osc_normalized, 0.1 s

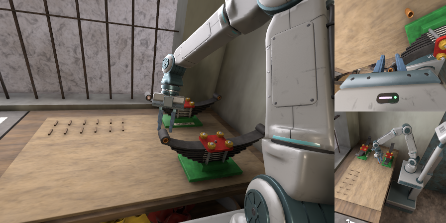R 437 108 156, -36 14 -92, -36 -93 0, 30. Base. Camera -32 256 462, 86 -27 -44, -25 -96 11

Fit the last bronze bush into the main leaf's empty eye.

[0.010, -0.023, -0.016, -0.026, -0.074, -0.080, 0.46, 0.000, 0.000, 0.000]
